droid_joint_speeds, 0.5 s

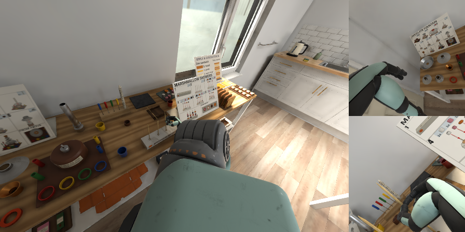R joints -24 1 57 101 136 -60 17, 221 -534 112, 90 43 8, 44 -90 -6, 0, tips 15 32 90, 16 43 92, 5 37 55. L joints 135 74 -82 112 135 -107 102, 414 146 519, 0 0 -100, -100 0 0, 81, tips 13 10 103, 18 -89 104, 3 -90 105. Torso joints 265. Base. Head -73 42. Camera 68 -80 617, 15 -71 -69, -95 -30 10

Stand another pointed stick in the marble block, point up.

[0.08, -0.05, 0.08, -0.15, 0.24, -0.19, -0.17, 0.99, 0.000, 0.000, 0.000, 0.000, 0.000, 0.000, 0.000, 0.000, 0.000, 0.00, 0.00, 0.00, 0.00, 0.00, 0.00, 0.00, 0.00, 0.000, 0.000, 0.000, 0.000, 0.000, 0.000, 0.000, 0.000, 0.000, 0.000, 0.000, 0.000, 0.000, 0.00, 0.00]
